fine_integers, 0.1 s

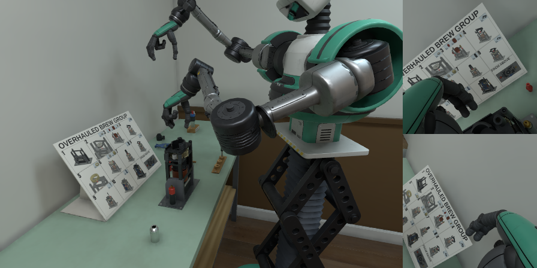R 458 -315 506, -1 0 -100, 99 17 -1, 70, tips 15 4 124, 24 89 125, 7 89 125, -10 40 66, -22 39 59. L 411 -132 278, -5 -3 -100, -92 39 3, 40, tips 15 -17 125, 24 -73 126, 6 -70 126, -10 -40 66, -21 -39 59. Base. Camera 397 722 551, -8 -94 -35, -100 9 -2
45753,-31513,50590,-20184,-23955,32,6961,1466,448,12429,2421,8877,12532,652,8941,12479,-980,4020,6586,-2175,3907,5923,41131,-13174,27753,17105,-25683,-57,3993,1477,-1673,12484,2401,-7301,12588,624,-7031,12559,-983,-4019,6598,-2107,-3947,5927,0,0,0

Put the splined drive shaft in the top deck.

45747,-31502,50598,-20185,-23956,31,6987,1477,420,12429,2419,8893,12532,650,8958,12481,-982,4026,6600,-2158,3906,5926,41128,-13168,27706,17103,-25684,-63,2750,1477,-2673,12484,2401,-6601,12588,624,-6631,12559,-989,-4018,6547,-2080,-3951,5934,2,-35,7
